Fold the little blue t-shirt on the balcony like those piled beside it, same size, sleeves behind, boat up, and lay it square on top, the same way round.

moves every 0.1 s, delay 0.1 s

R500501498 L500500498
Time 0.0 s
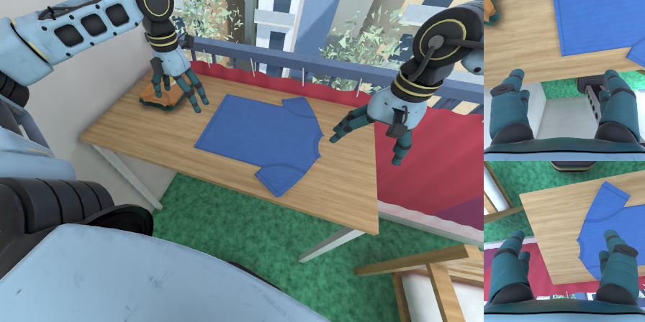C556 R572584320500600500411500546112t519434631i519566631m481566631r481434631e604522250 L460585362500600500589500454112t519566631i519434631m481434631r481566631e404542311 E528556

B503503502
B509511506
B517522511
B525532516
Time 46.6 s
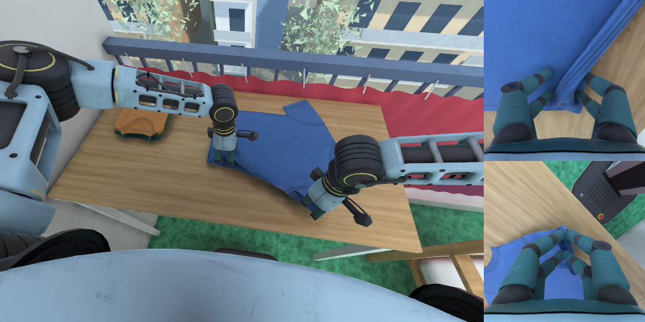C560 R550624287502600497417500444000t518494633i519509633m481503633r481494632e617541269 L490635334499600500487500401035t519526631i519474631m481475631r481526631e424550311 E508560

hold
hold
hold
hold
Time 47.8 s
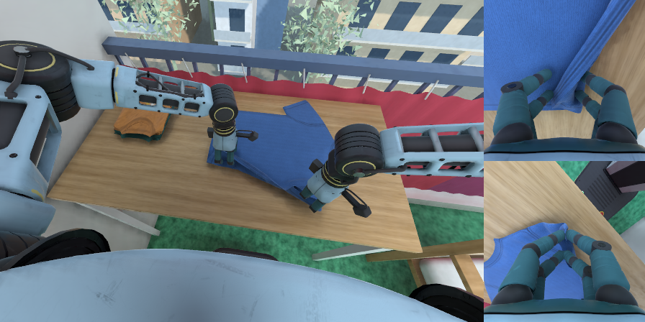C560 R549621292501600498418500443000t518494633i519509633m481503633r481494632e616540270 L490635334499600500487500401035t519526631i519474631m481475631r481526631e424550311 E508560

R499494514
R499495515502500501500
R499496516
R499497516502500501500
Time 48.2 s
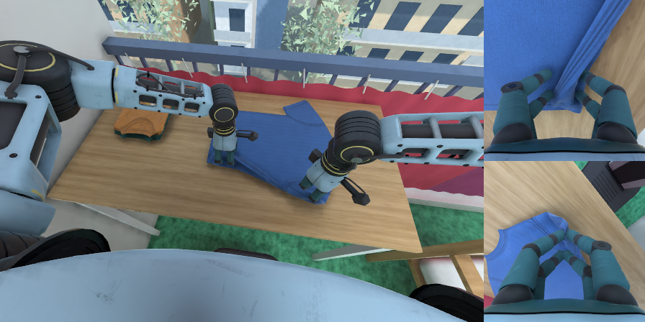C560 R549618298501600499418500443000t518494633i519509633m481503633r481494632e616539271 L490635334499600500487500401035t519526631i519474631m481475631r481526631e424550311 E508560

R499498517
R499499518502500501500
R500500519
R500500520502500501500
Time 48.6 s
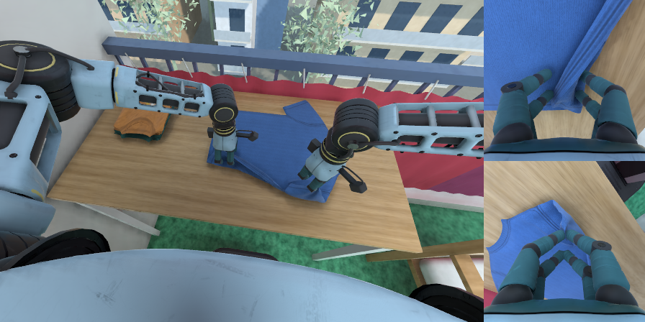C560 R549617304500600501418500443000t518494633i519509633m481503633r481494632e614539272 L490635334499600500487500401035t519526631i519474631m481475631r481526631e424550311 E508560

R500500520e494495506
R500500521502500501500e494496506
R501500521502500501500
R501500521502500501500
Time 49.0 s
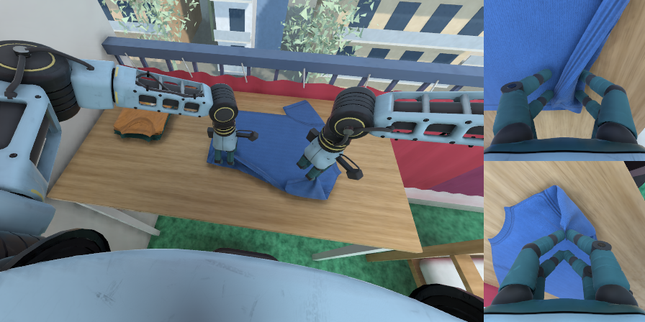C560 R549617312499600502418500443000t518494633i519509633m481503633r481494632e613538274 L490635334499600500487500401035t519526631i519474631m481475631r481526631e424550311 E508560

R501500521502500501500
R501500521503500501500
R501501521503500501500
R502503520503500501500
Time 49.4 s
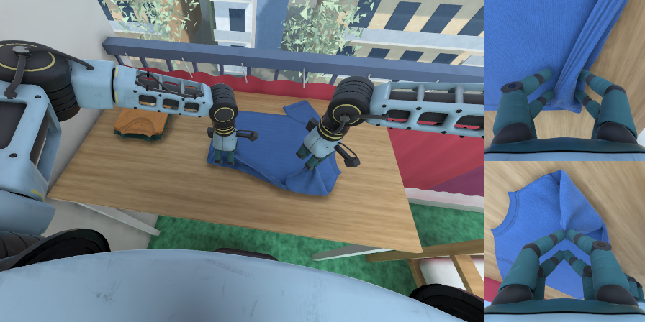C560 R549617320497600504418500443000t518494633i519509633m481503633r481494632e611538276 L490635334499600500487500401035t519526631i519474631m481475631r481526631e424550311 E508560

R502505520503500502500
R502506520503500502500
R502507519504500502500
R503508519504500502500
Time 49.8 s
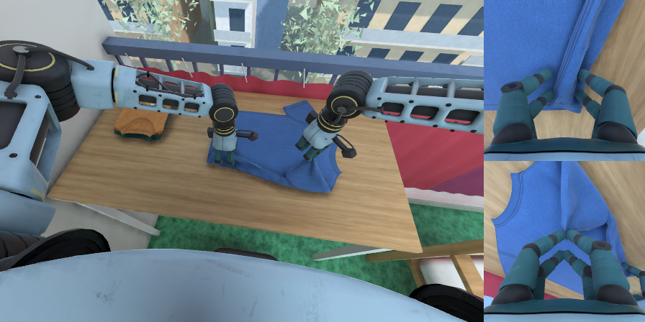C560 R550618327495600507418500443000t518495633i519509633m481503633r481494632e610540278 L490635334499600500487500401035t519526631i519474631m481475631r481526631e424550311 E508560

R503509518504500502500
R502510518503500502500
R502510517503500502500
R502510518504500502500
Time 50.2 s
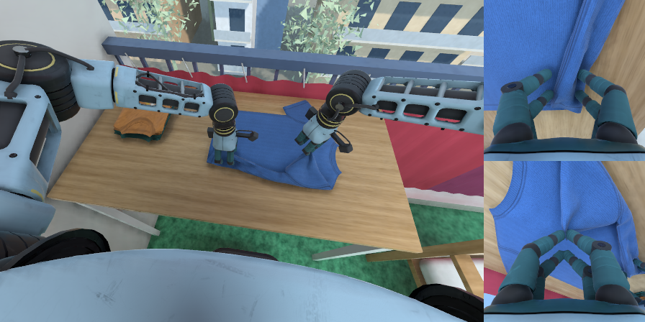C560 R551622334493599511418500443000t518495633i519509633m481503633r481494632e609542279 L490635334499600500487500401035t519526631i519474631m481475631r481526631e424550311 E508560

R503509517504500502500
R502509516504500502500
R502508515503500502500
R502509514503500502500
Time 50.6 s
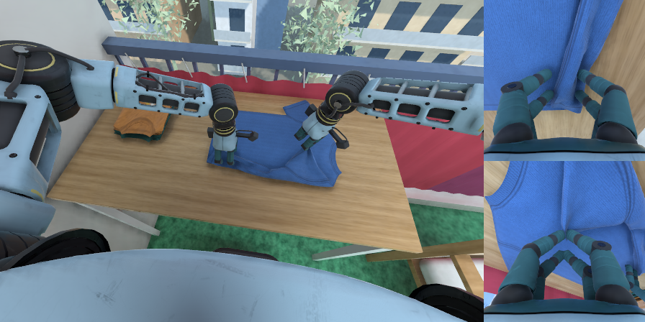C560 R552625341490598515418500443000t518495632i519509633m481503633r481494632e607545280 L490635334499600500487500401035t519526631i519474631m481475631r481526631e424550311 E508560

R502508514503500501500
R502509513503500501500
R502508512503500502500
R502508511503501502500
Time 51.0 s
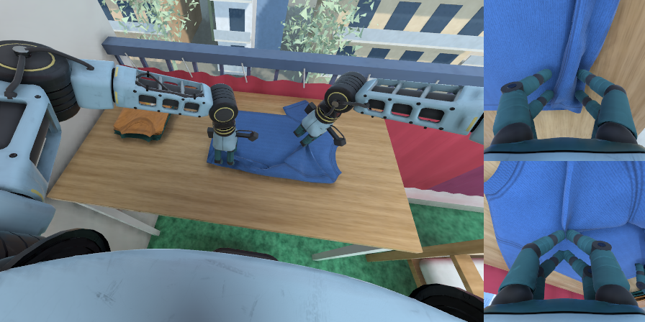C560 R553628346488598517418500443000t518495632i519509633m481503633r481494632e606547282 L490635334499600500487500401035t519526631i519474631m481475631r481526631e424550311 E508560

R502508510503501502500
R502508509503500501500e497502504
R502507509e496501504
R501506507502500501500
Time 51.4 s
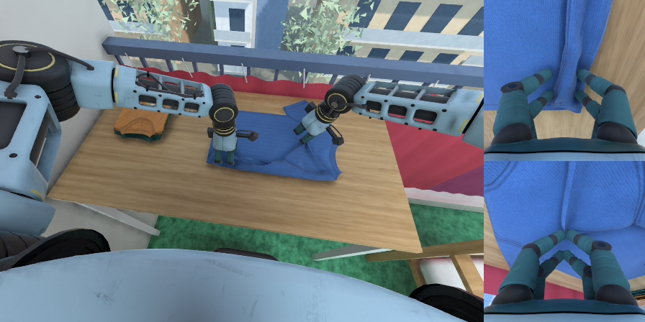C560 R553630350486597520417500444000t518495632i519509633m481503633r481494632e605549283 L490635334499600500487500401035t519526631i519474631m481475631r481526631e424550311 E508560

R501504504
L500500499
R500501500501500500500
hold
R499500499
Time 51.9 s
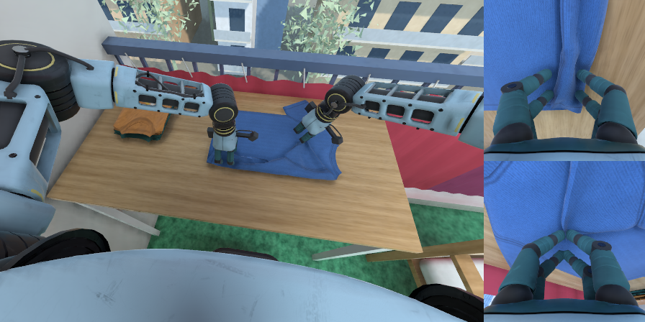C560 R554631352485596522417500444000t518495632i519509633m481503633r481494632e604550283 L490634334499600500487500401035t519526631i519474631m481475631r481526631e424550311 E508560

hold
Lt500498500i500502500m500502500r500498500
L500498499t500495499i500508498m500507499r500493499
L500494499t500488497i500519494m500518495r500482495
R500501499 L501490499t500484494i500525490m500525491r500475491
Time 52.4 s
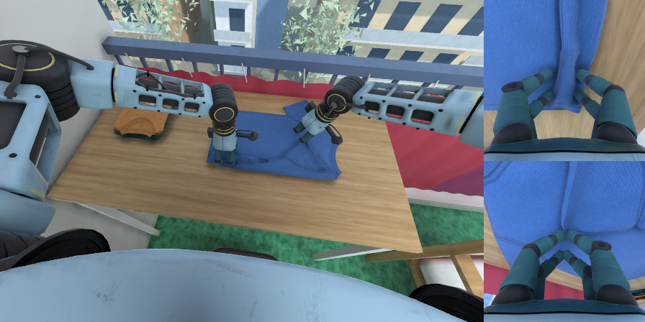C560 R553631352485596522417500444000t518495632i519509633m481503633r481494632e604550283 L490634334499600500487500401031t519524631i519476631m481477631r481524631e424550311 E508560

L501488499500500499500t500489497i500516495m500516495r500484495
L502488500t500496500i500504500m500504500r500496500
L503489500t500501502i500496503m500499502r500501502
L505490500t500502502i500495503m500498502r500502502
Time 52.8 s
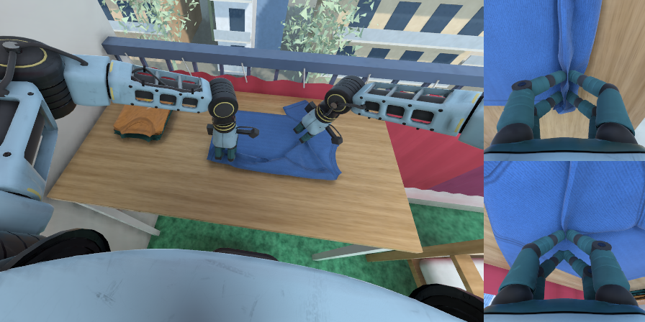C560 R554631352485596522417500444000t518495632i519509633m481503633r481494632e604550283 L491630334500600500487500401001t519511628i519494626m481492627r481509627e423548311 E508560

L507492499i500495503m500497502r500503502
L509493499m500497502r500503502
L511494499t500501501i500497502m500497501r500503501
L514494499t500504502i500493502m500494502r500506502
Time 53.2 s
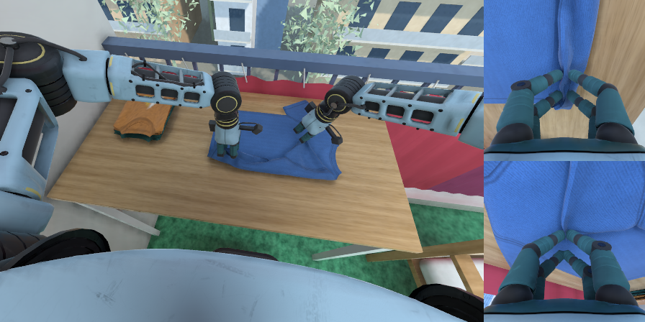C560 R554631352485596522417500444000t518495632i519509633m481503633r481494632e604550283 L493627334500600500487500401008t519513629i519489629m481489629r481512629e424547311 E508560

L515495499t500510501i500488501m500488501r500511501e516496504
L516496498i500489501r500510501
L510498499500500500500
hold
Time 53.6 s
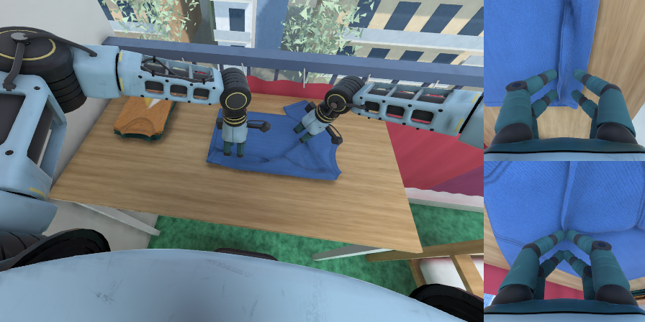C560 R554631352485596522417500444000t518495632i519509633m481503633r481494632e604550283 L498625334500600500487500401025t519521631i519480631m481480631r481521631e429546312 E508560

hold
hold
L495501501t500498499i500503499m500503499r500496499
L491501503t500490497i500516495m500516495r500484495
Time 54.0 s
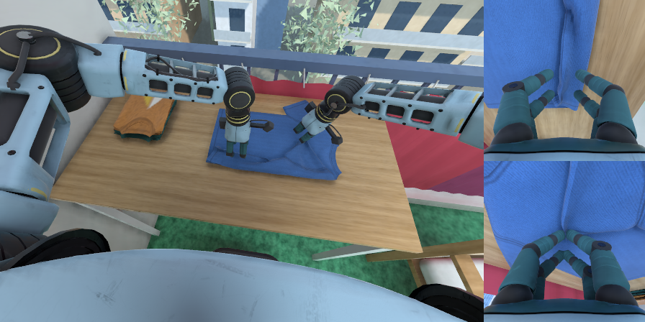C560 R554631352485596522417500444000t518495632i519509633m481503633r481494632e604550283 L499625334500600500487500401030t519523631i519477631m481476631r481523631e430546313 E508560

L487502504t500497500i500506499m500505499r500494499
L485502505t500489497i500518494m500517494r500482494
L484503506t500503502i500494503m500494503r500506503
L484504506m500493503r500508503
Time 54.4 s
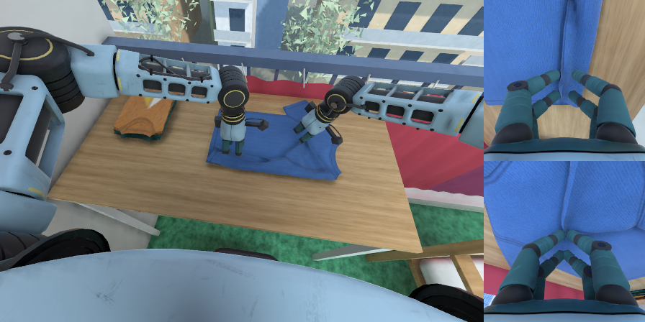C560 R554631352485596522417500444000t518495632i519509633m481503633r481494632e604550283 L496625335500600500487500401013t519516629i519487628m481487628r481513628e427546312 E508560

L485505506
L485506505i500495501
L487507504r500502500
L489508504
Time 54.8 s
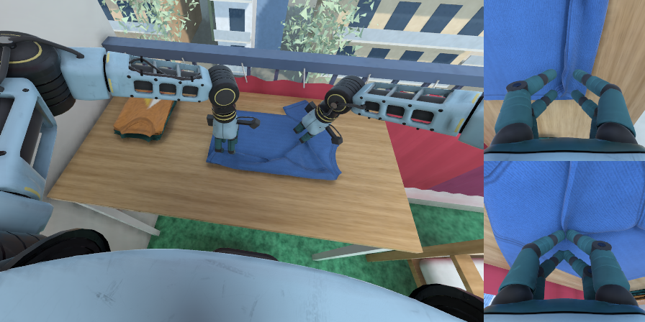C560 R554631352485596522417500444000t518495632i519509633m481503633r481494632e604550283 L490626338500600500487500401023t519520631i519481631m481481631r481519631e423547311 E508560

L492509503
L494511502
L495512501
L496513501
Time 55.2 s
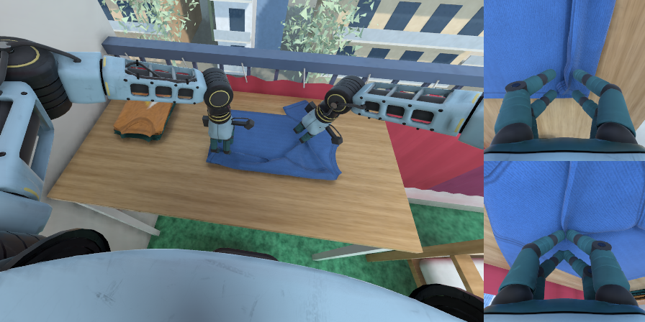C560 R554631352485596522417500444000t518495632i519509633m481503633r481494632e604550283 L487629339500600500487500401024t519520631i519480631m481480631r481520631e421548310 E508560

L497513501
L498512500
L499508499
hold
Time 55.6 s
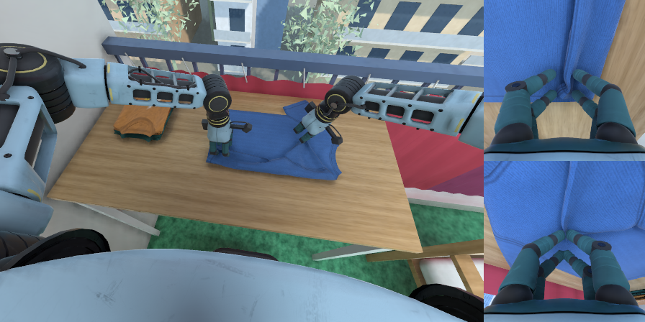C560 R554631352485596522417500444000t518495632i519509633m481503633r481494632e604550283 L486634340500600500487500401024t519520631i519480631m481480631r481520631e421550310 E508560

hold
hold
Lt500495500i500505500m500505500r500495500
hold
Lt500495500i500505500m500505500r500495500
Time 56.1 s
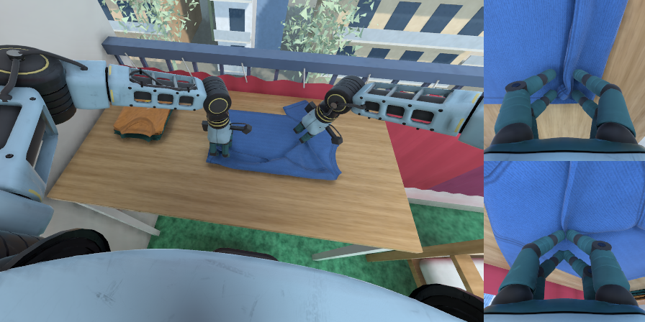C560 R554631352485596522417500444000t518495632i519509633m481503633r481494632e604550283 L486634339500600500487500401022t519519631i519481631m481481631r481519631e421551310 E508560

Lt500495500i500505500m500505500r500495500
Lt500495500i500505500m500505500r500495500
Lt500495500i500505500m500505500r500495500
Lt500495500i500505500m500505500r500495500
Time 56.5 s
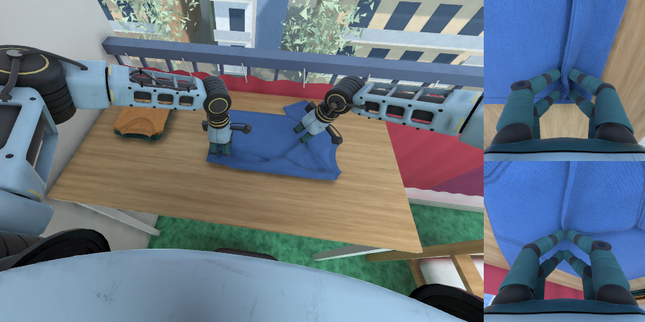C560 R554631352485596522417500444000t518495632i519509633m481503633r481494632e604550283 L486634340500600500487500401009t519512631i519487631m481487631r481513631e421551310 E508560

Lt500495500i500505500m500505500r500495500
Lt500495500i500505500m500505500r500495500
Lt500494500i500505500m500505500r500495500
Lt500493500i500506500m500506500r500494500
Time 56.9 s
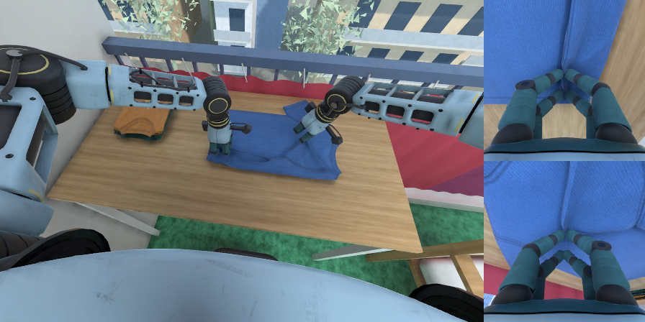C560 R554631352485596522417500444000t518495632i519509633m481503633r481494632e604550283 L486634340500600500487500401001t519508632i519491632m481492631r481509631e421551310 E508560

Lt500497499i500503499m500507499r500493499
Lm500508499r500492499
Lt500485493i500520491m500519491r500482491
Lt500476486i500533480m500532479r500469479
Lt500469480i500541469m500540468r500460468
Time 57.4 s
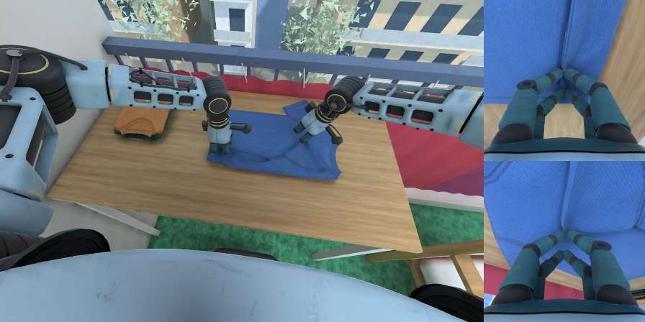C560 R554631352485596522417500444000t518495632i519509633m481503633r481494632e604550283 L486634340500600500487500401000t519506633i519491633m481493633r481508633e421551310 E508560

hold
hold
hold
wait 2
Lm500538470
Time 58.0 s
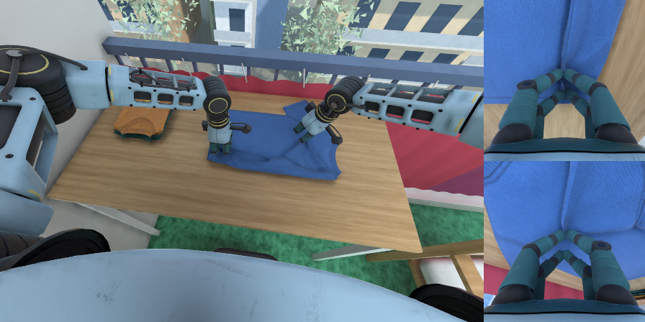C560 R554631352485596522417500444000t518495632i519509633m481503633r481494632e604550283 L486634340500600500487500401000t518506633i519491633m481494632r481508633e421551310 E508560

hold
Lr500461470
hold
hold
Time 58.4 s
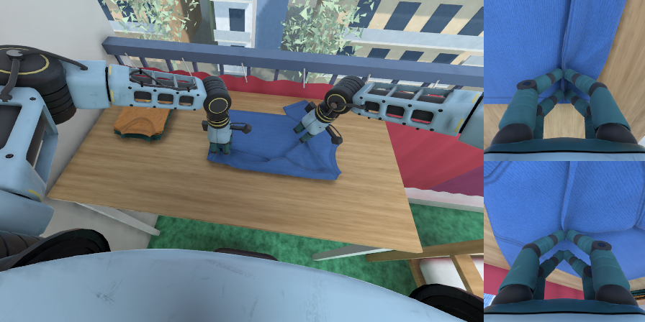C560 R554631352485596522417500444000t518495632i519509633m481503633r481494632e604550283 L486634340500600500487500401000t518506632i519491633m481492632r481507632e421551310 E508560

hold
hold
hold
hold
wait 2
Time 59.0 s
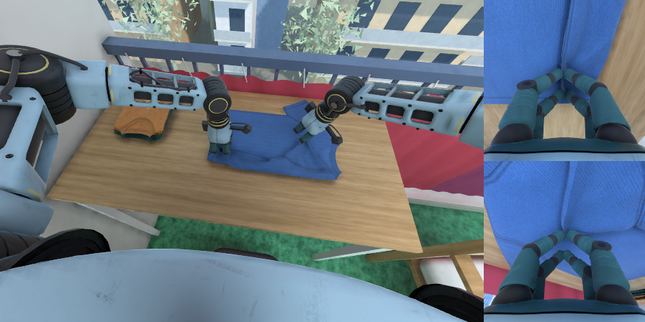C560 R554631352485596522417500444000t518495632i519509633m481503633r481494632e604550283 L486634340500600500487500401000t518506632i519491633m481493632r481507632e421551310 E508560

hold
hold
R499497496 L499499498
R499494493499500499500 L498497496e498493500
R499491490498500498500 L497495495
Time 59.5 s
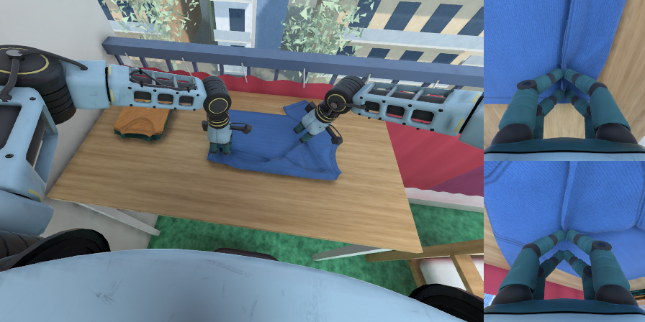C560 R553631352485596522417500444000t518495632i519509633m481503633r481494632e605549283 L486634339500600500487500401000t518506632i519491633m481492633r481507632e421551310 E508560

R499489488497500498500 L496495494
R498488486497500498500 L496494493
R497487486497500498500 L496494492
R497486485496500498500 L495493492
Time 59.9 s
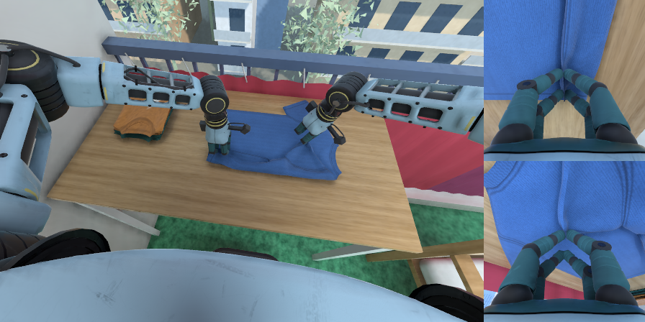C560 R553627348488597519417501444000t518495632i519509633m481503633r481494632e606547282 L485632338500600500487500401000t518506632i519491633m481492633r481507632e420549310 E508560

R498485484496500498500 L495493491
R498485483496500498500 L494494491
R498485482496500498500 L494494490
R498484482496500498500 L494494490
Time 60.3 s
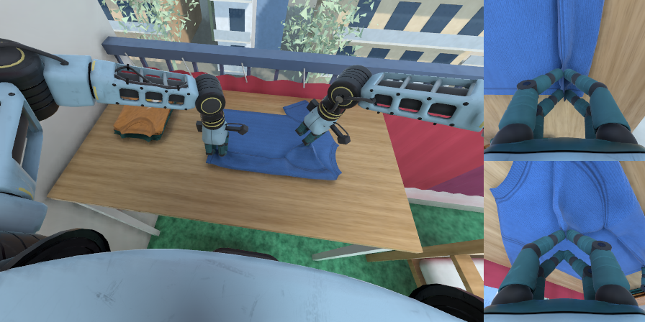C560 R553622343490598515417500444000t518495632i519509633m481503633r481494632e607544280 L483630335500600500487500401000t518506632i519491633m481492633r481507632e417547308 E508560

R499484482496500497500 L494494489
R499485482496500497500 L494495489
R499485482496500497500 L493496490
R498486483 L494497490
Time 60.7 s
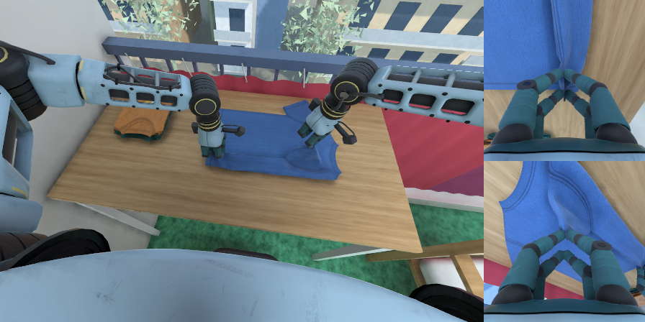C560 R552616336493599511417501444000t518495632i519509633m481503633r481494632e609541279 L481627332500600500487500401000t518506632i519491633m481492633r481507632e414546307 E508560

R499487484497500498500 L494497491
R499488485497500498500 L494497491
R499489486497500498500 L494497491
R499490488497500498500 L495498492
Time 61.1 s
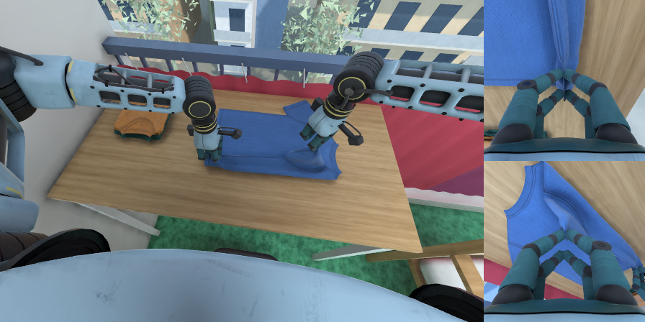C560 R552611331495600508417501444000t518495632i519509633m481503633r481494632e610538277 L479626328500600500487500401000t518506632i519490633m481492633r481507632e411545305 E508560

R499492490 L496499493
R500495493498500499500
hold
hold
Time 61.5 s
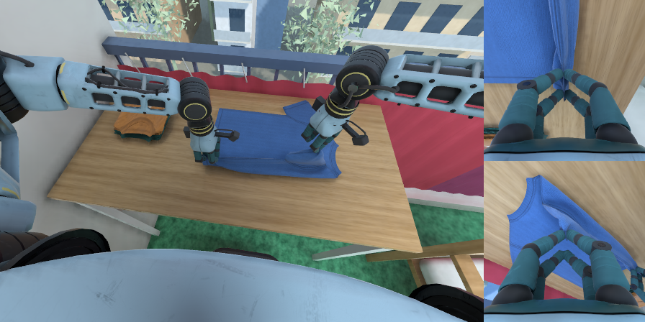C560 R552608327497600505417501444000t518495632i519509633m481503633r481494632e610536276 L478625326500600500487500401000t518506632i519490633m481492633r481507632e409545304 E508560

hold
hold
R500503501
R500506503501500501500 L500502499499500500500
R500508505 L500502499498500501500
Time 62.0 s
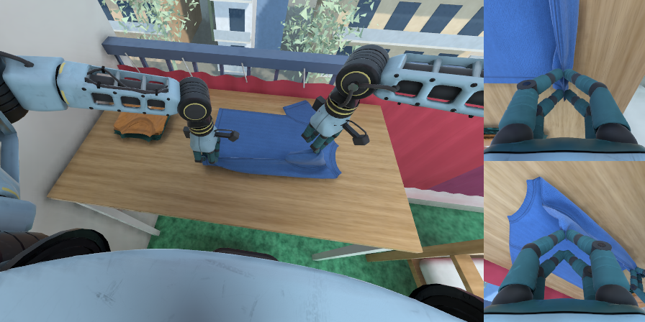C560 R552608327497600504417500444000t518495632i519509633m481503633r481494632e610536276 L478625326500600500487500401000t518506632i519490633m481492633r481507632e409545304 E508560

R501509506502500502500 L500503499497500501500
R501510507 L500503500497500501500
R501511507503500502500 L500504500497500500500
R500512508 L500504500497500500500
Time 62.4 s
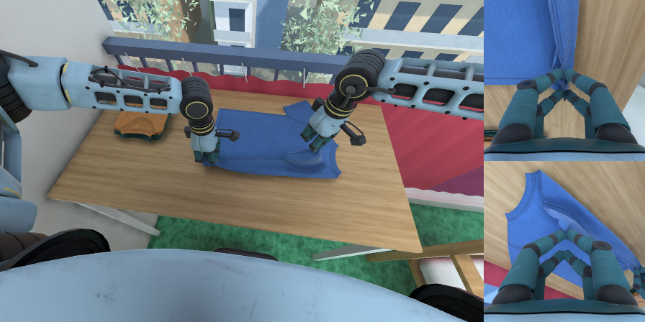C560 R552611330496600506417500444000t518495632i519509633m481503633r481494632e610538277 L478626326499600497487497401000t518506632i519491633m481492633r481507632e410545305 E508560

R501512510503499501500e497501503 L499504500497500500500
R501513510503499502500 L500504500496500501500e505499503
R501513511503500502500 L500505500496500501500
R501513511503500502500 L500505501496500501500
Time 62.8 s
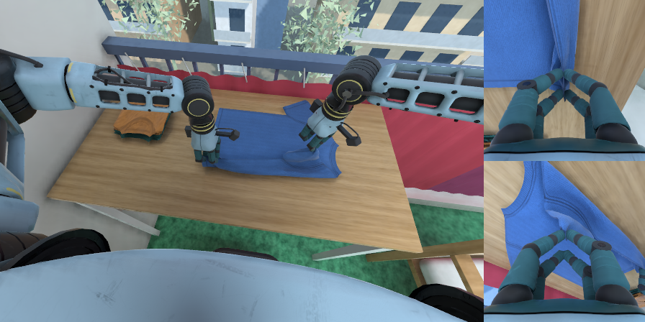C560 R552615333494599509418500443000t518495632i519509633m481503633r481494632e609539278 L478627326499600493487492401000t518506632i519491633m481492633r481507632e411546305 E508560

R501514511503500502500 L500505501496500501500
R501513512503500502500 L500504501496500501500
R501513512503500502500 L500505501495500500500
R502513512503500502500 L500505502495500500500
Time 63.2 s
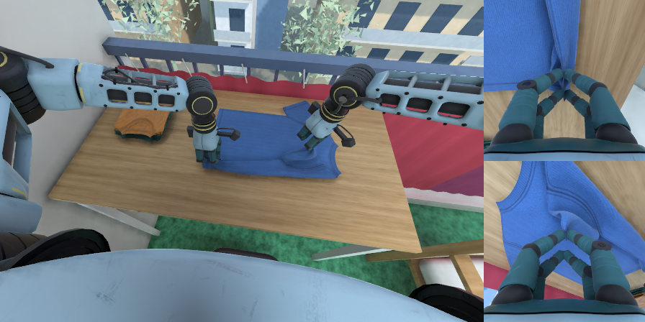C560 R553620338491599512418499443000t518495632i519509633m481503633r481494632e608542279 L478629327498599487487487402000t518506632i519491633m481492633r481507632e413548306 E508560

R501513512503500502500 L500506503494500501500
R501513512503500502500 L501505504494500501500
R501512512503500501500 L501505504494500501500
R501512511503500501500 L501505505495500501500
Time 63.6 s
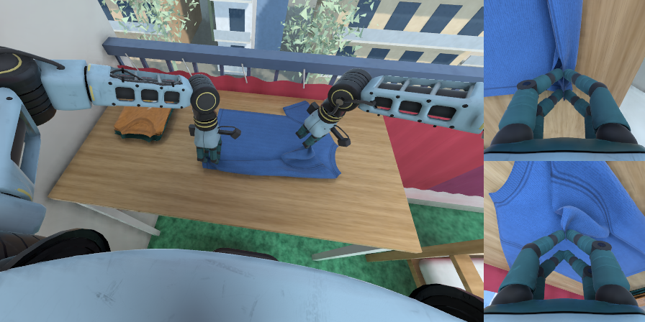C560 R553625342489598515418499443000t518495632i519509633m481503633r481494632e607545281 L478631328497598480487480403000t518506632i519491633m481492633r481506632e415549308 E508560

R501511511503500501500 L501505505495500501500
R501511511503500502500 L501505506495500500500r500462471
R501510511503500502500 L501505506495500500500m500540469
R501509510 L500505505495500501500
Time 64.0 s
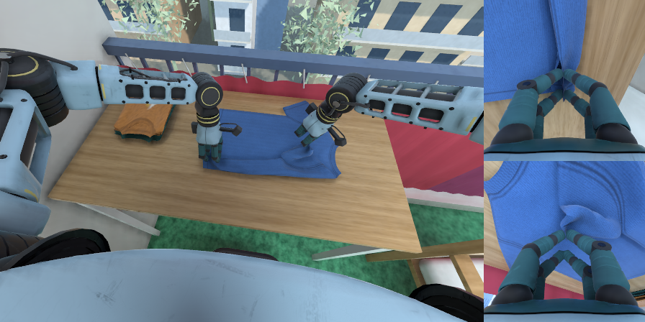C560 R553629347487598517418500443000t518495632i519509633m481503633r481494632e606548282 L478632330496596473488473405000t518506632i519491633m481492633r481506632e419551309 E508560

R501508508502500501500 L500504505496500501500
R501507507502500501500 L500503505497500501500
R501506507502500501500 L501503504497500500500
hold
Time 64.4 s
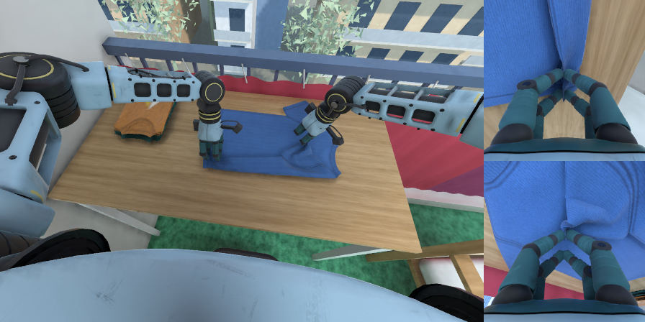C560 R554632350486597520418499443000t518495632i519509633m481503633r481494632e605550283 L478633332495595468488467406000t518506632i519491633m481492633r481506632e422553310 E508560

hold
R500501500501500500500
L499501499
hold
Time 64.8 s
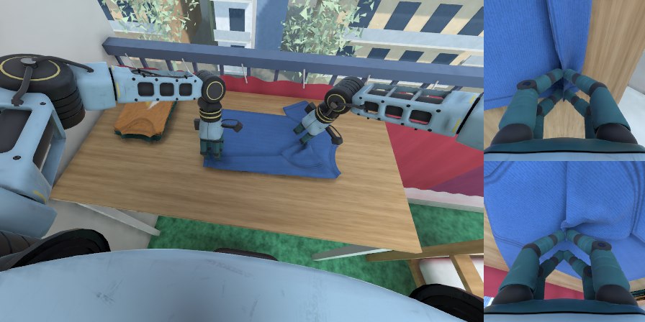C560 R554633352485597521418500443000t518495632i519509633m481503633r481494632e604550283 L479634333495594466488466407000t518506632i519491633m481492633r481506632e423554310 E508560

hold
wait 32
R499500500 L500501501
R499501501 L500501503499500500500
R499501503 L500501504
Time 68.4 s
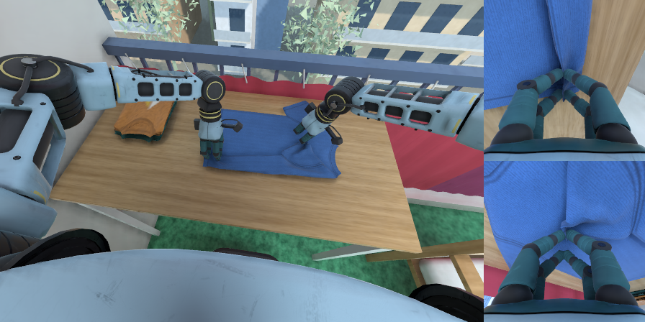C560 R554633352485597521418500443000t518495632i519509633m481503633r481494632e604551283 L478634333495594466488466407000t518506632i519491633m481492633r481506632e423554310 E508560

R498501504500501500500 L500501505498500501500
R498501504 L501501505
R498501504 L501501505498500500500
R499501503 L500501504
